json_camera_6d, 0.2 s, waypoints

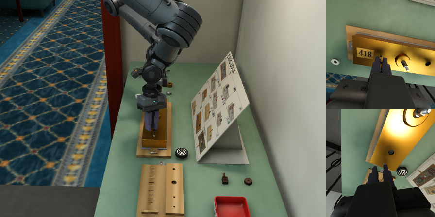R -43 66 1267, -3 93 37, 84 -17 51, 16. L -30 -31 1438, -3 84 54, -2 54 -84, 8. Base. Camera 849, 2 -84 -54
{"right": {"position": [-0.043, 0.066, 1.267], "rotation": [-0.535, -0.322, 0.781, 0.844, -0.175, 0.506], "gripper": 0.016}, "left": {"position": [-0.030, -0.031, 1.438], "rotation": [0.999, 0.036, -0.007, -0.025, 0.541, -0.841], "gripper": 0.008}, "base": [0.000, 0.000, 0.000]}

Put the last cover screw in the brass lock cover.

{"right": {"position": [-0.040, 0.071, 1.269], "rotation": [-0.764, -0.255, 0.593, 0.645, -0.332, 0.688], "gripper": 0.016}, "left": {"position": [-0.030, -0.031, 1.438], "rotation": [0.999, 0.036, -0.006, -0.025, 0.541, -0.841], "gripper": 0.000}, "base": [0.000, 0.000, 0.000]}
